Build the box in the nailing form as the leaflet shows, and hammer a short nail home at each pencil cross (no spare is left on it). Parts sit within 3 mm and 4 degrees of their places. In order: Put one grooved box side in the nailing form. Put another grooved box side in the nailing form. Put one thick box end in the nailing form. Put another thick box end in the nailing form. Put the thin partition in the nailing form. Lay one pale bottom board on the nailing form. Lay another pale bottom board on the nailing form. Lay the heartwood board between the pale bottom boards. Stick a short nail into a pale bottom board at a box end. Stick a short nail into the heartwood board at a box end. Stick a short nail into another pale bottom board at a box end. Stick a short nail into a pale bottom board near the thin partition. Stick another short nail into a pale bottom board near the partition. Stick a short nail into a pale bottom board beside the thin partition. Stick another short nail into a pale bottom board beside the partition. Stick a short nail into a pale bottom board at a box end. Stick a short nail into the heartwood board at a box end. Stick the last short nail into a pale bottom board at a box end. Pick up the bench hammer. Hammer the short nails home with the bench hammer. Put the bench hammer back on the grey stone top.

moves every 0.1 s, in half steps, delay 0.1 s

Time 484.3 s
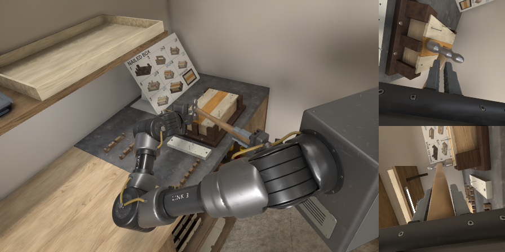C538 R530662446430494571496600505032e635685413 L489655469530544585515410541010e455646354

R514412491517500517500e490492510
R481628513469500471500e505506484
R473702521454500456500e515512477
R494562508489500488500e508506494
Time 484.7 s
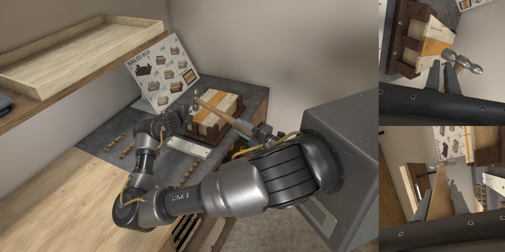C538 R530662446429499571499600501033e633684414 L489655469530544585515410541010e455646354

R520400489523500519500e499494514
R529322481535500532500e483486525
R514410489517500517500e489492513
R481632513469500471500e507508486
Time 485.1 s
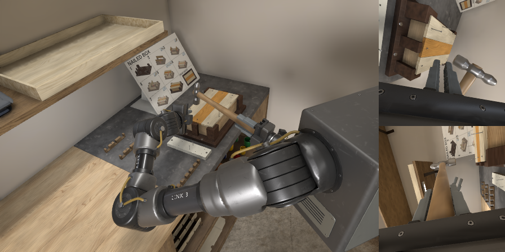C538 R533644444431478569485598516032e634684415 L489655469531544585515410541010e455646354

R471702523454500458500
R494558508490500490500
R522400489521500517500e497494512
R531318481535500532500e481486527
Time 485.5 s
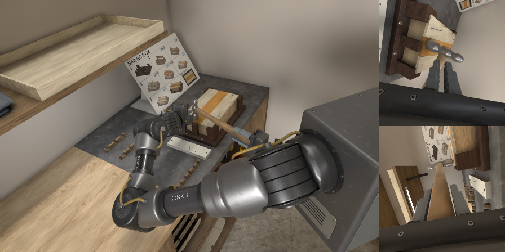C538 R530662446429493570495600505032e635685413 L489655469530544585515410541010e455646354

R514410491515500515500e487492513
R479628513469500471500e505506486
R471702521456500458500e515512477
R496560508490502490500e508504494
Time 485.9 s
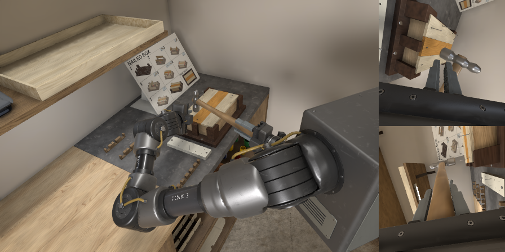C538 R530662446429499571499600501032e634684414 L489654469530544585515410541010e455646354

R522402489521500517500e497494512
R529320481535500532500e483486525
R525332479535500532500e481484527
R517402485521500521500
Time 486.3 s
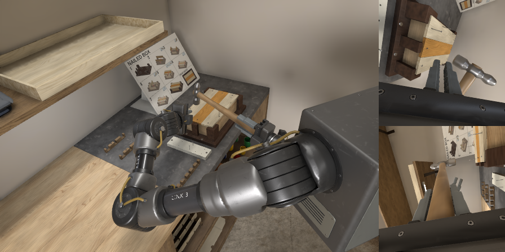C538 R533644445431478569485597517032e634684415 L489655469531544585515410541010e455646354

hold
hold
hold
R473646517471500471500
